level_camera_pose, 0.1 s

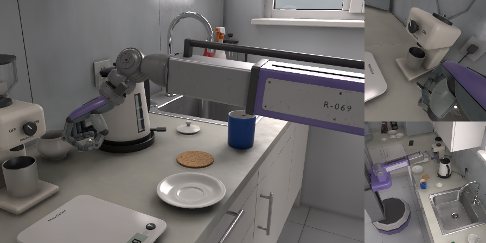R -226 330 731, -3 97 -23, -100 -3 -1, 0, tips 17 39 104, 19 55 103, 7 33 75, -8 29 68, -17 31 60. Camera 407, 0 33 94, 100 0 0
R443582433497597477400497499000t500500500i500500500m500500500r500500500l500500500

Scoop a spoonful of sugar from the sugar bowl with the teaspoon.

R438579435490595472401494514000t501502499i501497498m500500501r500500498l501500501
